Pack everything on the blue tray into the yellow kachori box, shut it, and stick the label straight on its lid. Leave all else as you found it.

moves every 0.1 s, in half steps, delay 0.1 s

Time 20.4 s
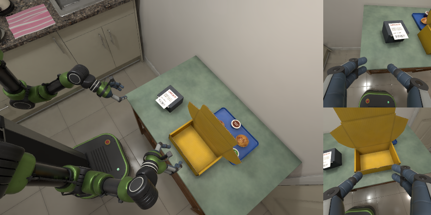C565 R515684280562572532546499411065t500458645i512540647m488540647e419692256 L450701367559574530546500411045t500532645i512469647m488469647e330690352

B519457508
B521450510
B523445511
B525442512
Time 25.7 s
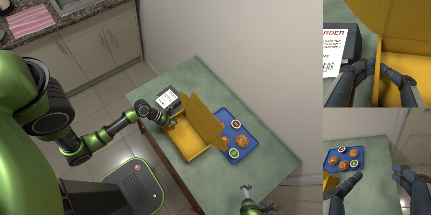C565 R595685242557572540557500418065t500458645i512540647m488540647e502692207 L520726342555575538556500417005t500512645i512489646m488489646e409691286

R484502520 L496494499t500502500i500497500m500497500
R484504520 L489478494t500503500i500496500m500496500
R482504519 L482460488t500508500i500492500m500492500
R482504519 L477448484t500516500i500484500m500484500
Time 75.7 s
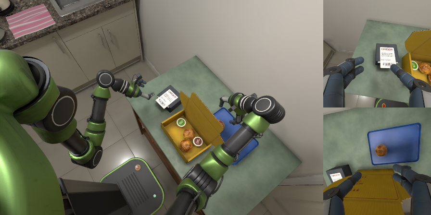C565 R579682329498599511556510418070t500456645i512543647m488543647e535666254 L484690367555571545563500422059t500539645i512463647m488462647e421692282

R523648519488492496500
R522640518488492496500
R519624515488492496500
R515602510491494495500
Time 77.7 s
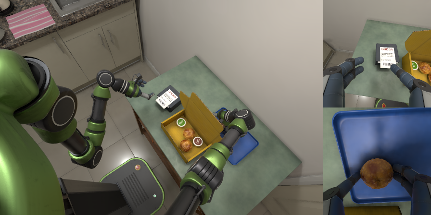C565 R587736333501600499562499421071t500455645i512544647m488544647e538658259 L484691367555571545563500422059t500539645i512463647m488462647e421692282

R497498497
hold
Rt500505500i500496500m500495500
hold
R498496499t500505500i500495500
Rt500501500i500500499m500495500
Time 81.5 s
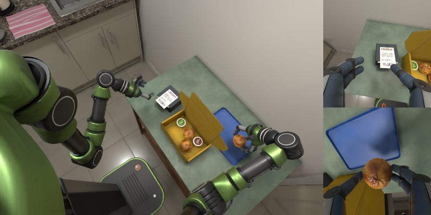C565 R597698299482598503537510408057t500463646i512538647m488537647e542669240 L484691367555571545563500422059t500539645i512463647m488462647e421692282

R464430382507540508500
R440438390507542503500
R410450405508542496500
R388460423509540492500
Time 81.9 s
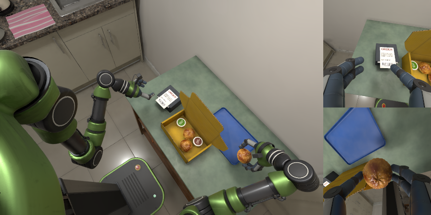C565 R591687280480597512515515402057t500463646i512538647m488537647e537677228 L484690366555571545563500422059t500539645i512463647m488462647e421692282

R371476453506534489500
R363492482503528490500
R363510518499518492500
R370522547496508492500
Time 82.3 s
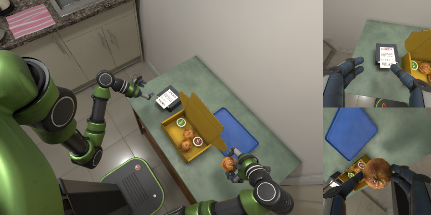C565 R571684272490598518497518402057t500463646i512538647m488537647e518687219 L484690366555571545563500422059t500539645i512463647m488462647e421692283

R382532570494498495500
R394540584491492495500
R404546594490488500500
R411550601488484498500
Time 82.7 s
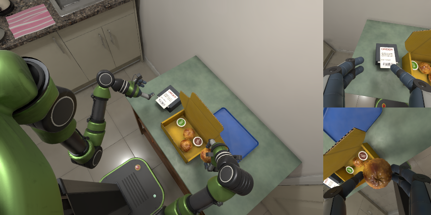C565 R551689284493599514498514401057t500464646i512538647m488537647e503691218 L484690367555571545563500422059t500539645i512463647m488462647e421692283

R416552604489482501500
R419554607489482501500
R422556607489482501500
R426560605490482500500
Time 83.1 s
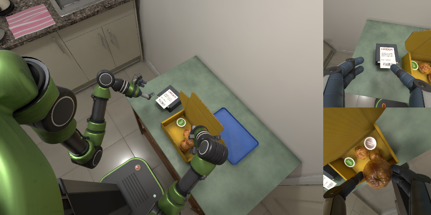C565 R538698301492599506507506400057t500464646i512538647m488537647e500691222 L484691367555571545563500422059t500539645i512463647m488462647e421692283

R429564597490482500500
R437568588492484501500
R450568568494488501500
R468564546497492500500
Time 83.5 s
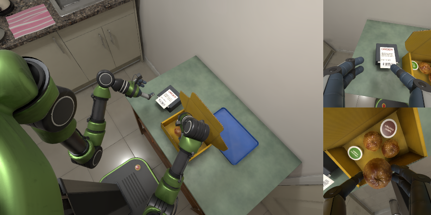C565 R526709317492600498517500401057t500464646i512538647m488537647e499690230 L484691367555571545563500422059t500539645i512463647m488462647e421692283

R481544523
R492522509500498500500
R497506500
hold
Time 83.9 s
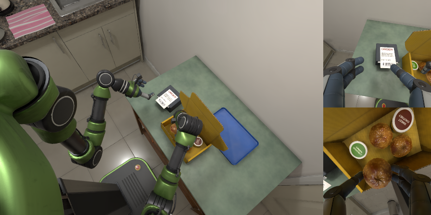C565 R523716322492600497520498402057t500464646i512538647m488537647e499689232 L484691367555571545563500422059t500539645i512463647m488462647e421692283

hold
hold
hold
R501498498
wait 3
R500520497
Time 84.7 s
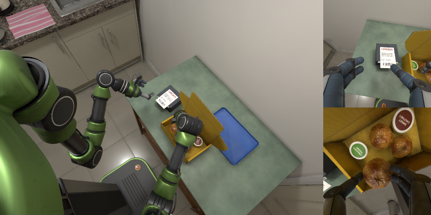C565 R523716322492600497520499402057t500464646i512538647m488537647e499689232 L484691367555571545563500422059t500539645i512463647m488462647e421692283

R500544497
R500564497
R500570497
R500570497
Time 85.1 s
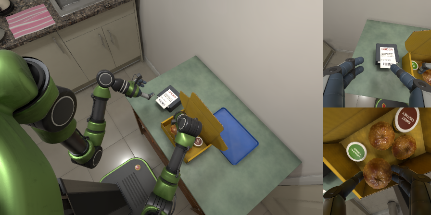C565 R523722322492600497520498402057t500464646i512538647m488537647e498690230 L484691367555571545563500422059t500539645i512463647m488462647e421692283

R500564497
R500552497
R500536497
R500520497
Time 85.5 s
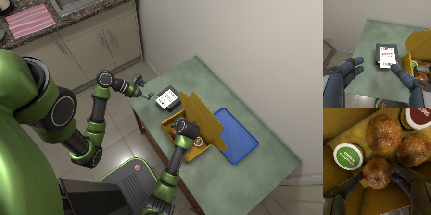C565 R523733322491600497520498402057t500464646i512538647m488537647e497690228 L484691367555571545563500422059t500539645i512463647m488462647e421692283

hold
hold
hold
Rt500502500
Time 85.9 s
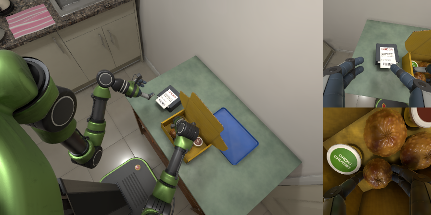C565 R523736322492600497520499402057t500464646i512538647m488537647e497690228 L484691367555571545563500422059t500539645i512463647m488462647e421692283

Rt500501500i500499500m500499500
R498498499t500499500i500501500m500501500
Rt500498500i500503500m500502500
Rt500496500i500504500m500504500
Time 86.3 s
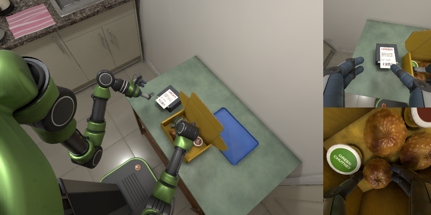C565 R523736322492600497520499402058t500463646i512538647m488537647e497690228 L484691367555571545563500422059t500539645i512463647m488462647e421692283

Rt500495500i500505500m500505500
Rt500495500i500504500m500505500
Rt500496500i500501500m500503500
hold
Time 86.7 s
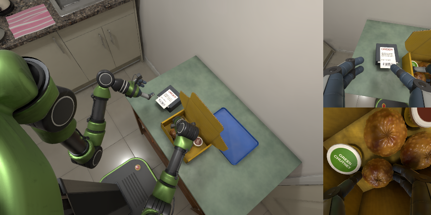C565 R523736322492600497520499402067t500458646i512543647m488542647e497690228 L484691367555571545563500422059t500539645i512463647m488462647e421692283

hold
R500494497501498498500
R508474491505494491500
R517450483509488479500
R531432471516482464500
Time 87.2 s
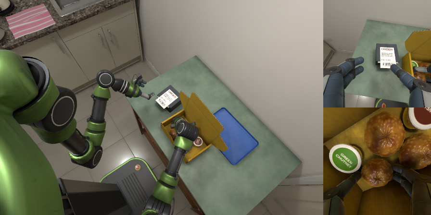C565 R524734321494600498522499402070t500456646i512543647m488543647e497691227 L484691367555571545563500422059t500539645i512463647m488462647e421692283

R544424458522474451500
R556420443525470443500
R566416430526468439500
R574418421526470439500
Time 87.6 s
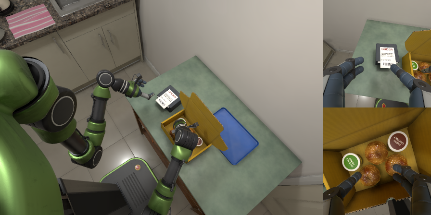C565 R532721315521597512536503407070t500456646i512543647m488543647e493692219 L484691367555571544563500422059t500539645i512463647m488462647e421692283

R575422416526470439500
R571432421525474443500
R561444431522478451500
R539464454515486466500
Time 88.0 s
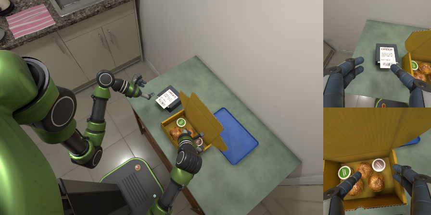C565 R544710304545584529551503414070t500456646i512543647m488543647e486693203 L484690367555571545563500422059t500539645i512463647m488462647e421692283

R519482477508492481500
R506492492
hold
hold
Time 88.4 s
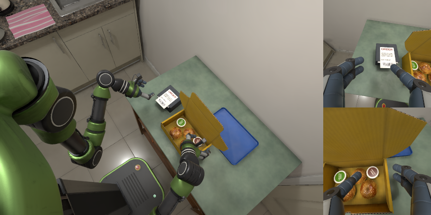C565 R549705298555574538557500418070t500456646i512543647m488543647e481693197 L484690367555571545563500422059t500539645i512463647m488462647e421692283

hold
R498500499 B496502500
B485508498
B471515496
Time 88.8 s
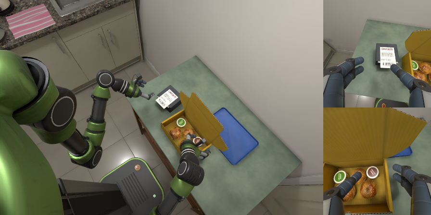C565 R549705298555574538557500418070t500456646i512543647m488543647e480693197 L483691366555571545563500422059t500539645i512463647m488462647e420692283

B461519495
B458520495
B464518496
B477512497
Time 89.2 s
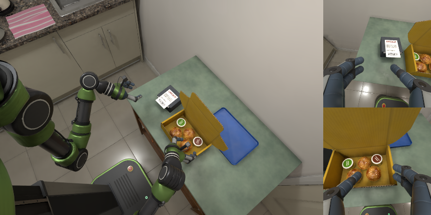C565 R530704293556574537556500417070t500456646i512543647m488543647e463692193 L465690363556570544562500421059t500539645i512463647m488462647e405692280

hold
hold
hold
hold
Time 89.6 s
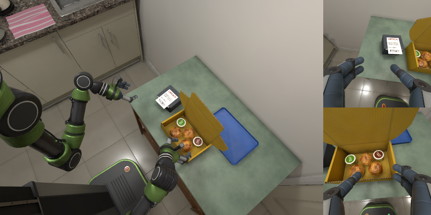C565 R528705293556574537555500417070t500456646i512543647m488543647e457693194 L463691363556571543562500421059t500539645i512463647m488462647e398692280

hold
hold
hold
hold
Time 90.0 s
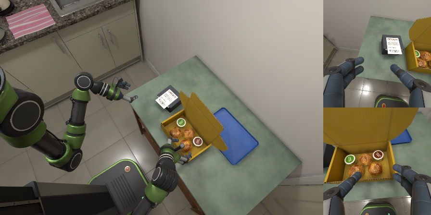C565 R527705293556574537555500417070t500456646i512543647m488543647e457692193 L463690362556571544562500421059t500539645i512463647m488462647e399692280

hold
hold
hold
hold
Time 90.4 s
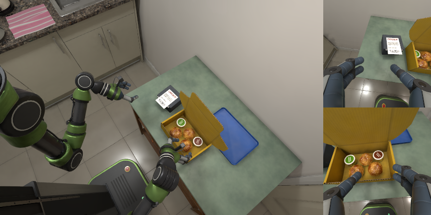C565 R528705293556574537555500417070t500456646i512543647m488543647e457693193 L463691363556571543562500421059t500539645i512463647m488462647e398692280

R516494490504492495500t500502500i500498500m500498500 L526482490504502495500
R537492483506484492500t500505500i500495500m500495500 L559464484508504491500
R553490479509478489500 L594446476511506486500
R558490475510478488500 L611436471514508483500
